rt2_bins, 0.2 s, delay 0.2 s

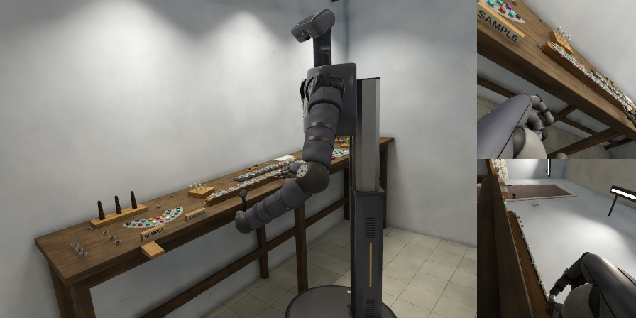R 251 -324 37, 89 -26 -38, 46 58 67, 0, tips 15 36 124, 16 57 125, 7 45 62, -10 43 56, -22 42 50. L 356 121 12, -53 -81 -24, -85 49 22, 28, tips 16 -17 107, 17 -77 108, 6 -44 74, -10 -40 66, -21 -39 60. Base. Camera 228 1330 521, 14 -97 -22, -99 -13 -9

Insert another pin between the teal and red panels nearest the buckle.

0 133 124 128 128 128 128 255 128 128 128 128 128 128 128 128 128 128 128 128 128 128 128 128 128 128 128 128 128 180 128 128 128 128 128 128 128 128 128 128 128 128 128 128 128 128 128 128
